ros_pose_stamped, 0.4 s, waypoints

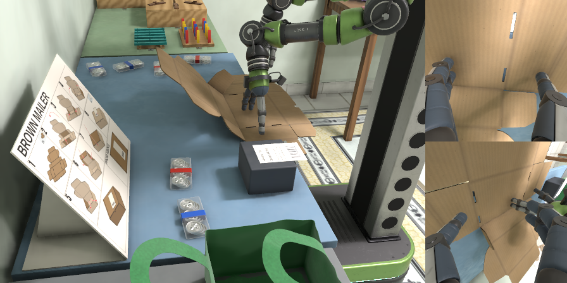R 370 -115 895, 23 62 -75, -14 78 61, 95, tips 0 -57 146, 12 56 146, -12 56 146. L 438 105 827, 2 0 -100, -7 100 0, 126, tips 0 75 145, 12 -74 147, -12 -74 147. Base. Camera 722 1138 1416, -13 -83 -54, -99 14 2
right_pose: {position: {x: 0.3701, y: -0.1150, z: 0.8948}, orientation: {x: -0.030, y: 0.935, z: 0.328, w: 0.131}}
right_gripper: {position: 0.0955}
right_thumb: {thumb_x: 0.0000, thumb_y: -0.0569, thumb_z: 0.1456}
right_index: {index_x: 0.0115, index_y: 0.0557, index_z: 0.1464}
right_middle: {middle_x: -0.0115, middle_y: 0.0557, middle_z: 0.1464}
left_pose: {position: {x: 0.4382, y: 0.1049, z: 0.8267}, orientation: {x: -0.033, y: 0.999, z: 0.001, w: 0.009}}
left_gripper: {position: 0.1261}
left_thumb: {thumb_x: 0.0000, thumb_y: 0.0750, thumb_z: 0.1452}
left_index: {index_x: 0.0115, index_y: -0.0739, index_z: 0.1468}
left_middle: {middle_x: -0.0115, middle_y: -0.0741, middle_z: 0.1465}
base: {forward: 0.0000, left: 0.0000, turn_left: 0.000}

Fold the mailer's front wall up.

right_pose: {position: {x: 0.2733, y: -0.0792, z: 0.8765}, orientation: {x: 0.138, y: 0.924, z: 0.305, w: 0.184}}
right_gripper: {position: 0.0958}
right_thumb: {thumb_x: 0.0000, thumb_y: -0.0571, thumb_z: 0.1456}
right_index: {index_x: 0.0115, index_y: 0.0557, index_z: 0.1470}
right_middle: {middle_x: -0.0115, middle_y: 0.0557, middle_z: 0.1470}
left_pose: {position: {x: 0.4379, y: 0.1046, z: 0.8084}, orientation: {x: -0.032, y: 0.999, z: 0.007, w: 0.008}}
left_thumb: {thumb_x: 0.0000, thumb_y: 0.0745, thumb_z: 0.1457}
left_index: {index_x: 0.0115, index_y: -0.0736, index_z: 0.1467}
base: {forward: 0.0001, left: 0.0000, turn_left: 0.000}
